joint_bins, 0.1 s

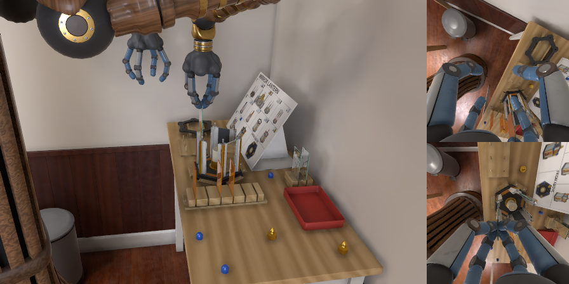R joints 20 104 -106 112 97 -69 162, 552 44 275, -1 2 -100, 30 -95 -2, 4, tips 0 -12 177, 12 0 178, 1 11 178, -11 -1 178. L joints 75 82 -88 130 85 -96 -85, 511 346 301, 0 0 -100, 76 65 0, 95, tips 0 58 179, 58 1 178, 0 -57 178, -57 0 179. Torso joints 405. Camera -122 -893 694, 55 71 -44, 80 -60 3

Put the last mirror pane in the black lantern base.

127 125 125 127 124 129 129 0 128 128 128 128 127 127 127 128 128 128 128 128 128 128 128 128 128 128 128 124 128 128 128 128 128 128 128 128 128 128 128 128 128
